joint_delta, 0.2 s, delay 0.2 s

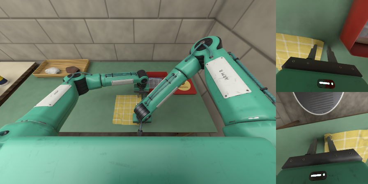R joints 93 6 -132 125 62 -57 127, 328 -24 23, 6 0 -100, -1 100 0, 36. L joints 68 13 -92 85 73 -83 -106, 545 -24 23, -7 1 -100, 0 -100 -1, 35. Torso joints 684. Base. Head 0 54. Camera 129 0 665, 58 0 -81, 0 -100 0

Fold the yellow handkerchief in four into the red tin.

R487520512505495482486508 L501494501496501499501509 T501 B500500500
